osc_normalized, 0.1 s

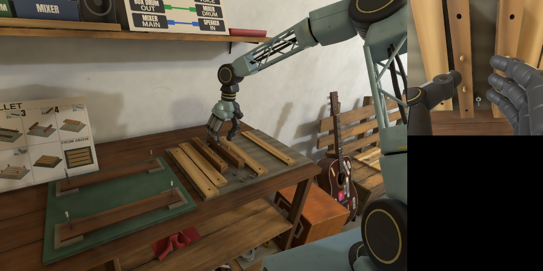R 726 80 106, 0 2 -100, -11 99 2, 41, tips 0 -33 176, 30 31 178, 0 31 178, -30 31 178. Base. Camera -59 470 546, 84 -32 -45, -33 -94 6

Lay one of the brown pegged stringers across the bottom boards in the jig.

[0.016, -0.021, -0.044, 0.001, 0.002, 0.019, 0.46, 0.000, 0.000, 0.000, 0.000, 0.000, 0.000, 0.000, 0.000, 0.000, 0.000, 0.000, 0.000, 0.000, 0.000, 0.000]
